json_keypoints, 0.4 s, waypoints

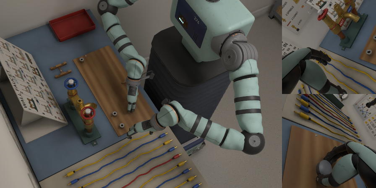R 333 49 13, 0 1 -100, 64 77 0, 33, tips 13 15 104, 20 59 105, 5 61 105. L 412 239 153, 0 0 -100, -94 33 0, 71, tips 13 2 105, 20 -81 105, 5 -81 105. Base. Camera 813 695 1458, -32 -40 -86, -86 50 9
{"right": {"points": [332.8, 47.6, 133.1, 315.7, 28.4, 13.0, 349.5, 68.8, 13.2], "thumb": [12.8, 15.0, 104.4], "index": [20.5, 59.3, 105.5], "middle": [5.2, 61.1, 105.4]}, "left": {"points": [412.0, 239.4, 273.1, 368.9, 254.2, 153.2, 454.2, 223.9, 152.9], "thumb": [13.0, 2.1, 104.9], "index": [20.4, -80.8, 105.4], "middle": [5.5, -81.2, 105.2]}, "base": [0.0, 0.0, 0.000]}

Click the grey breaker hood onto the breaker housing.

{"right": {"points": [333.5, 47.5, 140.4, 322.0, 35.0, 20.3, 344.6, 61.9, 20.5], "thumb": [13.8, 29.1, 101.4], "index": [19.4, 54.2, 103.6], "middle": [5.2, 54.0, 103.3]}, "left": {"points": [412.1, 239.3, 273.0, 368.7, 254.3, 153.2, 454.6, 223.8, 152.9], "index": [20.4, -80.9, 105.4], "middle": [5.4, -80.6, 105.1]}, "base": [-0.1, 0.0, 0.000]}
